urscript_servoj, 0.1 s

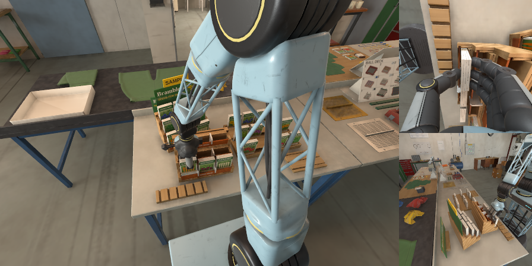R joints -9 15 4 136 -6 25 23, 496 96 156, 7 -1 -100, 99 -8 7, 16, tips 0 -21 176, 30 18 178, 0 18 178, -30 18 178. Torso joints 507. Base. Camera 17 181 858, 66 -19 -73, -28 -96 0
servoj([-0.1598, 0.2661, 0.0751, 2.3818, -0.0966, 0.4340, 0.4009])
rq_move(229)
set_thumb([0.000, -0.021, 0.176])
set_index([0.030, 0.018, 0.178])
set_middle([0.000, 0.018, 0.178])
set_ring([-0.030, 0.018, 0.178])
set_torso([0.507])
set_base([0.000, 0.000, 0.0000])

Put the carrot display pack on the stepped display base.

servoj([-0.1688, 0.3054, 0.0658, 2.3911, -0.1086, 0.3831, 0.4138])
rq_move(254)
set_thumb([0.000, -0.011, 0.172])
set_index([0.030, 0.012, 0.176])
set_middle([0.000, 0.015, 0.177])
set_ring([-0.030, 0.011, 0.176])
